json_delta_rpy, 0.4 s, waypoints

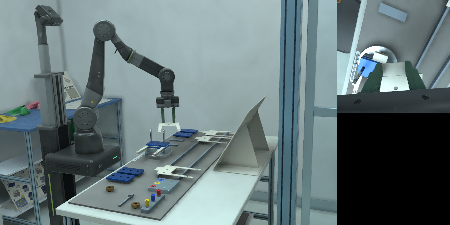R 450 137 162, 0 0 -100, 91 42 0, 39. Base. Camera 1189 -1470 585, -41 89 -21, 91 41 -4

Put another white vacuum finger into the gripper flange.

{"arm": {"position": {"x": -30.2, "y": -32.6, "z": -7.9}, "rotation": {"roll": -0.3, "pitch": 0.0, "yaw": -25.3}, "grip": 0.00}, "base": {"forward": 0.1, "left": -0.1, "turn_left": 0.0}}
